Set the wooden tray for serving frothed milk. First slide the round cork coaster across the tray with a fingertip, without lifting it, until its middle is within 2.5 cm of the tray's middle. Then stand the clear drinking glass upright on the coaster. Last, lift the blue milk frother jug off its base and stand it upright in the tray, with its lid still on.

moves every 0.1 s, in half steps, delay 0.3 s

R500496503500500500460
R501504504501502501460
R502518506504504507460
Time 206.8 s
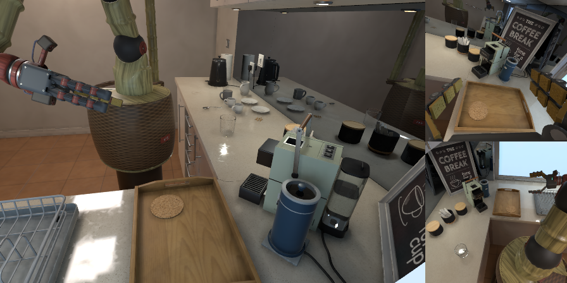C528 R445546380595530507517466408132e397447443

R505538509508508515500
R508556509510510520460
R511568512514512525460
R512576513517514528460
R512578513515516529460
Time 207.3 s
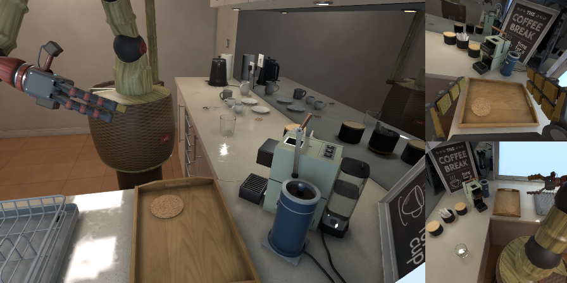C528 R446552380593536505516471406118e398447443

R510580515515516529460
R511578512517516531460
R509580513517516531460
R511578512515516529460
R512578513515516529460
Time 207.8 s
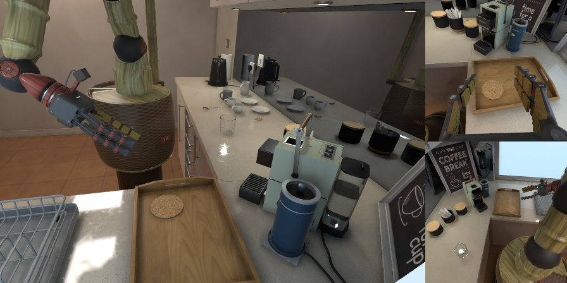C528 R450575383580560501507491401067e404448442

R512576513515516529460
R509572513514514528460
R508560512511512522500
R507540507509508516500
R502522506505504512500
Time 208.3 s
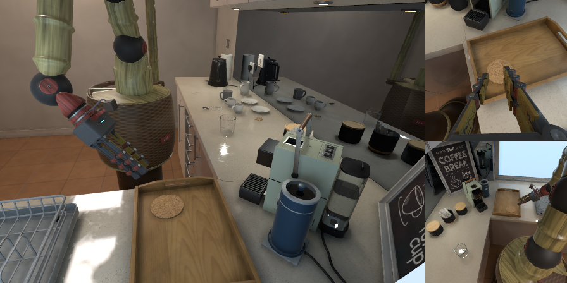C528 R453596386563578501494506400022e411451437

hold
hold
hold
hold
hold
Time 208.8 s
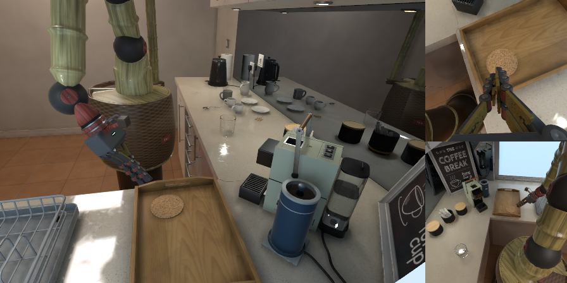C528 R454603386556583503490510401000e415453435

hold
R500494506
hold
hold
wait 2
R511506503
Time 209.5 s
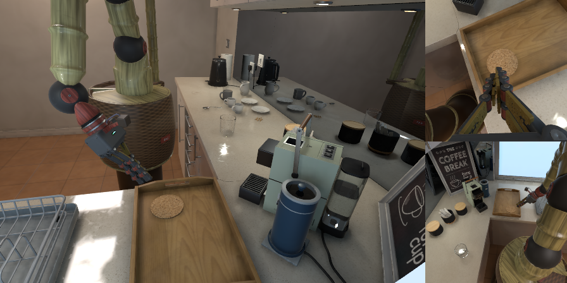C528 R454602387556583502490510401000e415453435

R527518506
R545532511
R557540513
R556542515
R545536511
